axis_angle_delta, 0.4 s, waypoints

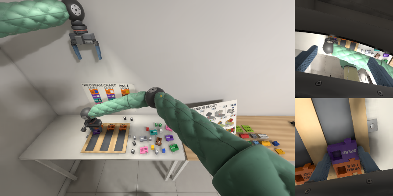R 615 427 26, 0 0 -100, 0 100 0, 57. L 756 351 575, 0 0 -100, 0 -100 0, 110. Camera 151 9 758, 77 0 -63, 0 -100 1

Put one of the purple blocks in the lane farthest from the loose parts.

right position: 0.0 0.0 0.2; gripper: 7.1
left position: 0.0 0.1 0.0; rotation: 0.45 -0.87 0.18 0.1
